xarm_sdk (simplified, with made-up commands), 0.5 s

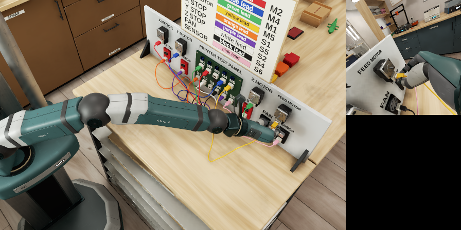R 594 700 157, -3 89 -46, 99 -2 -10, 1, tips 12 36 123, 15 60 126, 7 45 63. Base. Camera 816 27 1009, -45 42 -78, 69 73 -1
arm.set_servo_cartesian([593.5, 700.4, 156.7, -167.4, -62.1, 77.7])
arm.set_gripper_position(11)
arm.move_thumb(12.4, 36.2, 123.2)
arm.move_index(15.4, 60.1, 126.1)
arm.move_middle(6.6, 44.9, 63.2)
base.move(0.0, 0.0, 0.0)

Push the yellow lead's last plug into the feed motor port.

arm.set_servo_cartesian([586.4, 711.9, 157.6, -162.8, -62.2, 73.3])
arm.set_gripper_position(0)
arm.move_thumb(18.4, 63.2, 111.2)
arm.move_index(22.4, 28.0, 110.2)
arm.move_middle(6.6, 44.9, 62.2)
